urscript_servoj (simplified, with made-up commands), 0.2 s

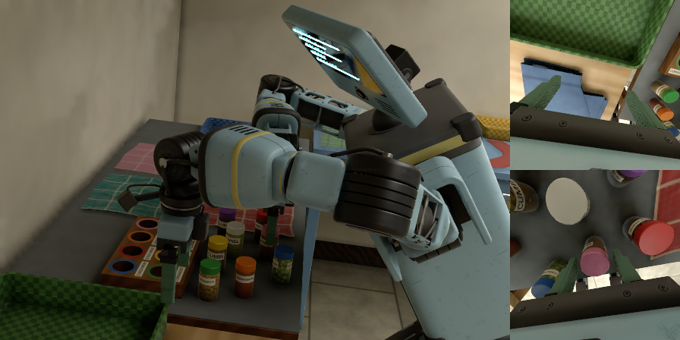R joints 131 25 -98 128 -85 82 -78, 348 -61 67, -1 0 -100, 1 -100 0, 58. L joints -3 124 38 103 116 -82 32, 486 379 181, 0 0 -100, 0 -100 0, 110. Torso joints 337. Base. Camera 328 1273 720, 5 -93 -35, -99 -9 11
right: servoj([2.2863, 0.4352, -1.7020, 2.2391, -1.4848, 1.4257, -1.3625])
right: rq_move(120)
left: servoj([-0.0586, 2.1689, 0.6557, 1.7964, 2.0299, -1.4240, 0.5527])
left: rq_move(0)
set_torso([0.337])
set_base([0.000, 0.000, 0.0000])

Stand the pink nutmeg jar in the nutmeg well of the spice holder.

right: servoj([2.2763, 0.4357, -1.7111, 2.2409, -1.5016, 1.4199, -1.3596])
